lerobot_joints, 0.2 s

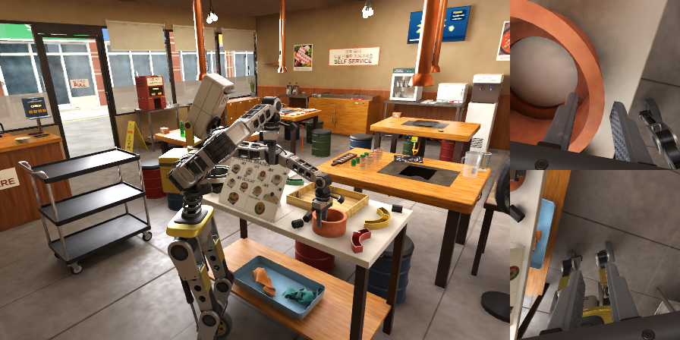R joints 129 34 -91 95 -56 107 -115, 381 -133 433, 1 0 -100, 0 -100 0, 24. L joints 86 0 -112 36 106 -73 3, 586 62 71, 0 -1 -100, -53 -85 0, 34. Torso joints 473. Base. Camera 529 -1289 798, -17 93 -33, 98 17 -3
{"right_j1.pos": 128.8, "right_j2.pos": 34.2, "right_j3.pos": -91.4, "right_j4.pos": 94.7, "right_j5.pos": -55.9, "right_j6.pos": 106.8, "right_j7.pos": -114.8, "right_grip.pos": 22, "left_j1.pos": 85.7, "left_j2.pos": 0.2, "left_j3.pos": -112.4, "left_j4.pos": 36.4, "left_j5.pos": 106.1, "left_j6.pos": -73.1, "left_j7.pos": 2.7, "left_grip.pos": 31, "t1.pos": 473.0, "forward.pos": 0.0, "left.pos": 0.0, "turn_left.pos": 0.0}

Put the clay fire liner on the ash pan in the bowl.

{"right_j1.pos": 128.8, "right_j2.pos": 34.2, "right_j3.pos": -91.4, "right_j4.pos": 94.7, "right_j5.pos": -55.9, "right_j6.pos": 106.8, "right_j7.pos": -114.8, "right_grip.pos": 22, "left_j1.pos": 85.7, "left_j2.pos": 0.2, "left_j3.pos": -112.4, "left_j4.pos": 36.3, "left_j5.pos": 106.1, "left_j6.pos": -73.2, "left_j7.pos": 2.6, "left_grip.pos": 2, "t1.pos": 473.0, "forward.pos": 0.0, "left.pos": 0.0, "turn_left.pos": 0.0}
